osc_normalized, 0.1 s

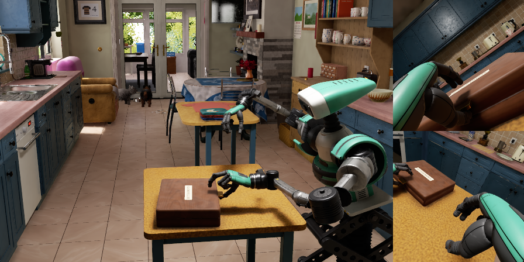R 450 -307 223, 4 40 -91, 95 28 16, 47, tips 15 16 125, 24 77 126, 6 77 125, -10 40 66, -21 39 59. L 597 57 79, 77 -8 -64, -63 6 -77, 52, tips 15 -13 125, 23 -80 126, 7 -80 125, -10 -40 66, -21 -39 60. Base. Camera 881 1632 714, -13 -96 -24, -99 13 0

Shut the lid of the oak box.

[0.000, 0.000, 0.000, 0.000, 0.000, 0.000, 0.04, 0.000, 0.000, 0.000, 0.000, 0.000, 0.000, 0.000, 0.000, 0.000, 0.000, 0.000, 0.000, 0.000, 0.000, 0.000, 0.000, 0.000, -0.003, 0.000, 0.000, 0.000, -0.03, 0.000, 0.000, 0.000, 0.000, 0.000, 0.000, 0.000, 0.000, 0.000, 0.000, 0.000, 0.000, 0.000, 0.000, 0.000, 0.000, 0.000, 0.000]
